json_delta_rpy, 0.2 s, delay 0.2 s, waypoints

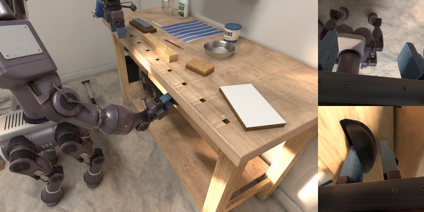R 611 -423 47, 89 0 45, -45 0 89, 29. L 508 -77 261, 0 0 -100, 0 -100 0, 94. Camera 264 -1020 587, 33 69 -65, 89 -45 -2

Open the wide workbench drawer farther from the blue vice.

{"right": {"position": {"x": -22.3, "y": 0.4, "z": -10.0}, "rotation": {"roll": 0.6, "pitch": 1.6, "yaw": 0.4}, "grip": 0.01}, "left": {"position": {"x": 1.9, "y": -0.4, "z": 0.2}, "rotation": {"roll": 0.0, "pitch": 0.1, "yaw": 0.0}}}
